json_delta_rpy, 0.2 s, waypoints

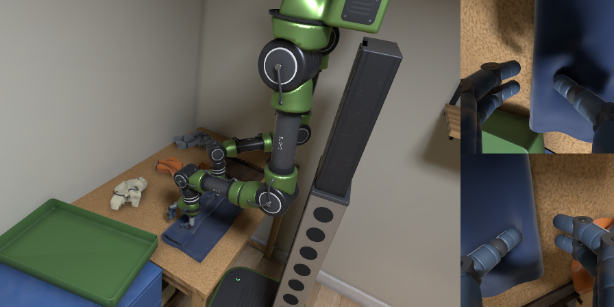R 371 -48 52, 43 -6 -90, 89 -12 44, 34, tips 0 -26 145, 12 24 147, -12 25 147. L 387 163 51, 43 -6 -90, -89 13 -44, 34, tips 0 26 145, 12 -25 147, -12 -25 147. Base. Camera -36 956 939, 25 -81 -52, -92 -37 13

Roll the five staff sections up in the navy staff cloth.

{"right": {"position": {"x": 2.6, "y": -0.2, "z": 0.0}, "rotation": {"roll": 0.0, "pitch": -0.1, "yaw": 0.0}, "thumb": {"thumb_x": 0.0, "thumb_y": -0.2, "thumb_z": 0.0}, "index": {"index_x": 0.0, "index_y": 0.3, "index_z": 0.1}, "middle": {"middle_x": 0.0, "middle_y": -0.6, "middle_z": -0.7}}, "left": {"position": {"x": 1.7, "y": -0.3, "z": -1.0}, "rotation": {"roll": 0.0, "pitch": -0.1, "yaw": 0.0}, "grip": 0.28, "thumb": {"thumb_x": 0.0, "thumb_y": 1.1, "thumb_z": 0.0}, "index": {"index_x": 0.0, "index_y": 0.1, "index_z": 0.1}, "middle": {"middle_x": 0.0, "middle_y": 0.1, "middle_z": 0.1}}}
